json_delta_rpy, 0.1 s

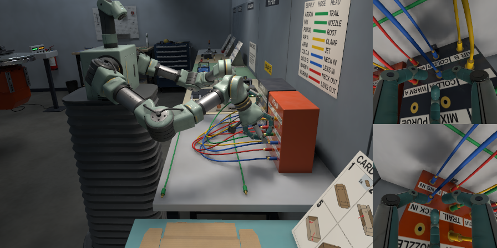R 668 -301 124, 52 7 -85, 3 99 10, 31, tips 0 -24 133, 20 11 133, -20 12 133. L 667 43 130, 54 -7 -84, -9 99 -14, 31, tips 0 23 132, 20 -12 133, -21 -11 133. Camera 464 -1284 553, -8 93 -35, 100 7 -5

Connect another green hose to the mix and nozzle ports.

{"right": {"position": {"x": -15.4, "y": -5.6, "z": 1.8}, "rotation": {"roll": 0.2, "pitch": 1.4, "yaw": -3.1}}, "left": {"position": {"x": -16.1, "y": 7.7, "z": 8.0}, "rotation": {"roll": 0.5, "pitch": 1.6, "yaw": 2.1}}}
